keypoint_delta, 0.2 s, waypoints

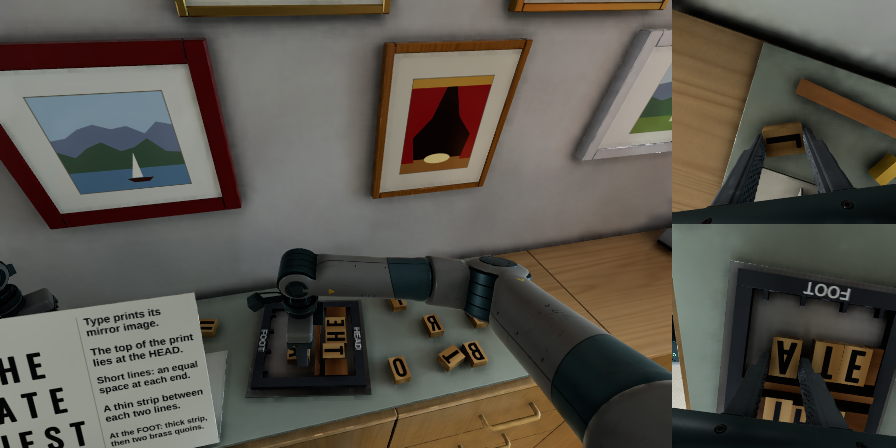R -71 674 385, -3 100 0, -4 0 100, 39. L -645 680 382, -3 100 2, 78 1 63, 49. Base. Camera 717, 0 62 78, 100 -1 0

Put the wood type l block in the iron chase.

R500497499500500490499500512 L500497500493499496506499506 B500500500
